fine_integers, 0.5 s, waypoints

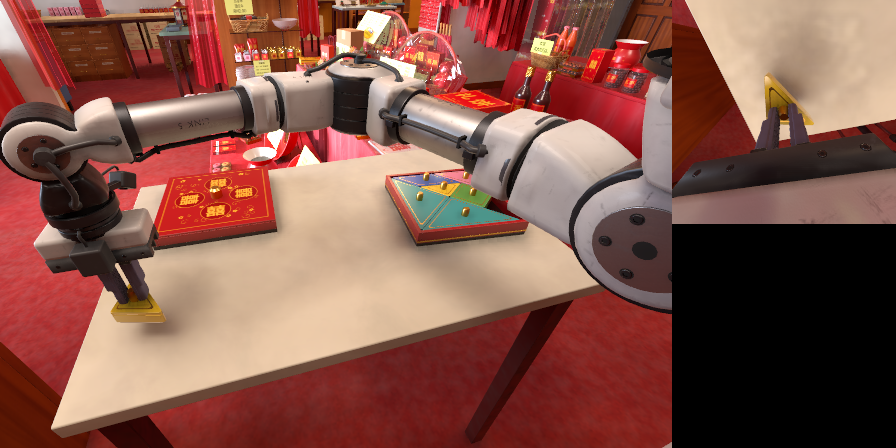R 502 490 87, 0 0 -100, -2 -100 0, 14. Base. Camera 124 294 441, 77 -21 -61, -27 -96 -1
50155,49015,8719,-31382,257,17,1393,0,0,0

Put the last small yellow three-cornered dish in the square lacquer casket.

51708,37533,11272,-31362,1901,62,3,-16,-7,0
